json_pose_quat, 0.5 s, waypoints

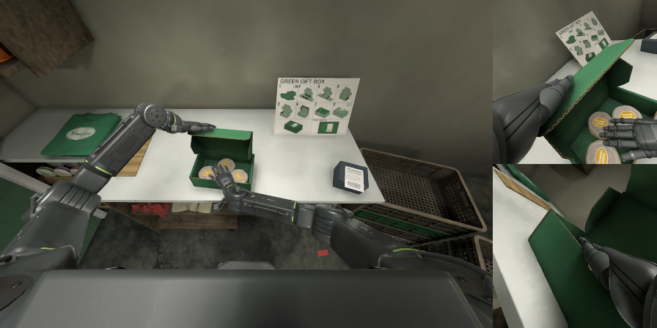R 477 114 853, 31 18 -94, 83 43 35, 22, tips 46 90 59, 22 120 81, 3 129 86, -15 120 85, -34 103 71. L 558 172 1044, -21 -28 -94, -86 51 4, 25, tips 47 -87 63, 22 -120 81, 4 -129 86, -15 -121 82, -34 -104 71. Base. Head 0 55. Camera 123 0 1522, 57 0 -82, 0 -100 0
{"right": {"position": [0.477, 0.114, 0.853], "rotation": [0.087, 0.510, 0.841, 0.157], "gripper": 0.022, "thumb": [0.046, 0.090, 0.059], "index": [0.022, 0.120, 0.081], "middle": [0.003, 0.129, 0.086], "ring": [-0.015, 0.120, 0.085], "little": [-0.034, 0.103, 0.071]}, "left": {"position": [0.558, 0.172, 1.044], "rotation": [0.160, 0.490, -0.854, 0.069], "gripper": 0.025, "thumb": [0.047, -0.087, 0.063], "index": [0.022, -0.120, 0.081], "middle": [0.004, -0.129, 0.086], "ring": [-0.015, -0.121, 0.082], "little": [-0.034, -0.104, 0.071]}, "base": [0.000, 0.000, 0.000], "head": [0.000, 0.960]}

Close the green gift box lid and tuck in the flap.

{"right": {"position": [0.478, 0.112, 0.845], "rotation": [0.092, 0.510, 0.842, 0.148], "gripper": 0.025, "thumb": [0.047, 0.087, 0.064], "index": [0.022, 0.121, 0.081], "middle": [0.003, 0.128, 0.086], "ring": [-0.015, 0.122, 0.081], "little": [-0.033, 0.103, 0.072]}, "left": {"position": [0.485, 0.181, 1.017], "rotation": [0.198, 0.491, -0.847, 0.041], "index": [0.022, -0.120, 0.082], "little": [-0.033, -0.103, 0.072]}}
